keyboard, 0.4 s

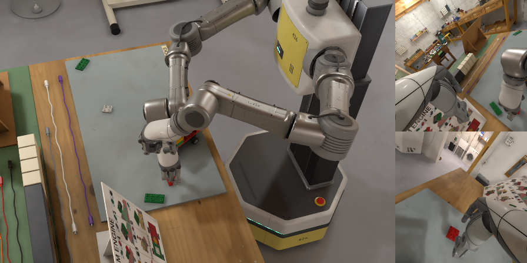R -27 1470 1059, 0 100 1, 32 1 -95, 22, tips 15 24 122, 17 78 123, 7 47 80, -11 44 71. L -61 1199 945, 0 100 1, 99 0 -14, 12, tips 16 -31 122, 18 -71 124, 7 -47 80, -11 -43 71. Base. Camera 1518, 3 76 65, 100 -4 0

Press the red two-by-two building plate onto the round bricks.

R> f3 L> a1 r2 s2
